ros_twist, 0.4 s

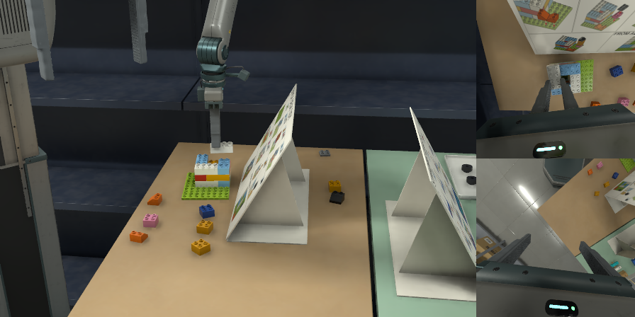R 713 -5 1376, 0 0 -100, 0 100 0, 128. L 145 540 935, 0 0 -100, 83 -56 0, 25. Base. Camera 1545 -321 1604, -76 51 -40, 56 83 -2

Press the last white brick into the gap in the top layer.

right_twist: {linear: {x: 0.000, y: 0.000, z: 0.000}, angular: {x: 0.00, y: 0.00, z: 0.00}}
right_gripper: {position: 0.128}
left_twist: {linear: {x: -0.001, y: -0.001, z: -0.003}, angular: {x: -0.01, y: 0.00, z: -0.03}}
left_gripper: {position: 0.000}
cmd_vel: {linear: {x: 0.000, y: 0.000}, angular: {z: 0.000}}
